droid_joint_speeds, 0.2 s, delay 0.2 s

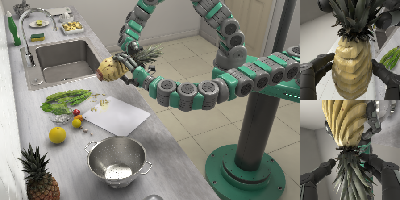R joints 50 15 14 24 64 32 46, 579 -480 1073, 71 68 16, 1 21 -98, 56, tips 0 -40 146, 12 29 147, -12 38 147. L joints -25 30 -5 2 -77 -22 88, 666 -522 1070, -15 -98 15, -17 -12 -98, 73, tips 0 50 145, 12 -38 146, -12 -43 146. Camera 1517 99 1645, -71 -40 -58, -48 87 -1

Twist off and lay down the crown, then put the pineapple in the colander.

[0.00, 0.00, 0.00, 0.00, 0.00, 0.00, 0.00, 0.73, 0.000, -0.007, -0.009, 0.000, -0.048, -0.007, 0.000, -0.027, -0.005, 0.00, 0.00, 0.00, 0.00, 0.00, 0.00, 0.00, 0.54, 0.000, 0.000, 0.000, 0.000, 0.000, 0.000, 0.000, 0.000, 0.000]
